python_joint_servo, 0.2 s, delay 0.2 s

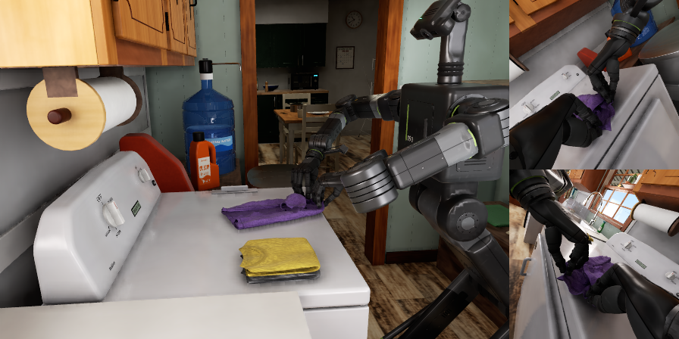R joints 69 74 -97 127 68 -14 9, 361 -155 926, 11 36 -93, 62 70 35, 0, tips 14 45 124, 22 50 126, 2 49 126, -13 47 122, -28 49 110. L joints 72 16 -107 131 4 -88 95, 327 -75 926, 30 -19 -93, -83 43 -36, 0, tips 16 -40 125, 22 -53 126, 4 -56 124, -12 -48 120, -28 -50 109. Torso joints 331. Base. Camera 593 1048 1353, -4 -96 -26, -100 5 -2
right.servo_j([1.209, 1.300, -1.689, 2.220, 1.195, -0.248, 0.155])
right.gripper.move(0.000)
right.move_thumb(0.014, 0.045, 0.124)
right.move_index(0.022, 0.050, 0.126)
right.move_middle(0.002, 0.049, 0.126)
right.move_ring(-0.013, 0.047, 0.122)
right.move_little(-0.028, 0.049, 0.110)
left.servo_j([1.251, 0.278, -1.860, 2.279, 0.063, -1.529, 1.654])
left.gripper.move(0.000)
left.move_thumb(0.016, -0.040, 0.125)
left.move_index(0.022, -0.053, 0.126)
left.move_middle(0.004, -0.056, 0.124)
left.move_ring(-0.012, -0.048, 0.120)
left.move_little(-0.028, -0.050, 0.109)
torso.move(0.331)
base.move(0.000, 0.000, 0.000)

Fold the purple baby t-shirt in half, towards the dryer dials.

right.servo_j([1.285, 1.297, -1.698, 2.228, 1.320, -0.314, 0.057])
right.move_thumb(0.020, 0.080, 0.105)
right.move_index(0.018, 0.028, 0.115)
right.move_middle(0.005, 0.038, 0.120)
left.servo_j([1.274, 0.271, -1.809, 2.292, 0.145, -1.580, 1.674])
left.move_thumb(0.020, -0.077, 0.105)
left.move_index(0.018, -0.028, 0.114)
left.move_middle(0.004, -0.051, 0.121)
left.move_ring(-0.012, -0.047, 0.120)
